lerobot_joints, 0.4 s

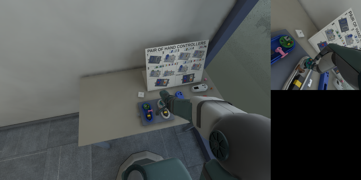R joints -74 35 120 -13 -19, 204 508 60, 20 -1 -98, 3 100 0, 2, tips 16 35 124, 16 59 125, 6 44 67. Torso joints 579. Base. Head 77 60. Camera -45 238 764, 11 48 -87, 98 -22 0
{"j1.pos": -73.7, "j2.pos": 34.6, "j3.pos": 119.7, "j4.pos": -12.7, "j5.pos": -18.6, "grip.pos": 2, "thumb_x.pos": 15.5, "thumb_y.pos": 34.9, "thumb_z.pos": 124.2, "index_x.pos": 16.1, "index_y.pos": 59.4, "index_z.pos": 125.2, "middle_x.pos": 6.5, "middle_y.pos": 43.7, "middle_z.pos": 67.4, "t1.pos": 579.0, "forward.pos": 0.0, "left.pos": 0.0, "turn_left.pos": 0.0, "pan.pos": 77.3, "tilt.pos": 60.2}

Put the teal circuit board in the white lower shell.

{"j1.pos": -73.7, "j2.pos": 35.5, "j3.pos": 119.6, "j4.pos": -13.6, "j5.pos": -18.6, "grip.pos": 0, "thumb_x.pos": 16.0, "thumb_y.pos": 38.2, "thumb_z.pos": 123.3, "index_x.pos": 16.5, "index_y.pos": 56.2, "index_z.pos": 124.2, "middle_x.pos": 6.4, "middle_y.pos": 43.6, "middle_z.pos": 67.2, "t1.pos": 579.0, "forward.pos": 0.0, "left.pos": 0.0, "turn_left.pos": 0.0, "pan.pos": 77.3, "tilt.pos": 60.2}
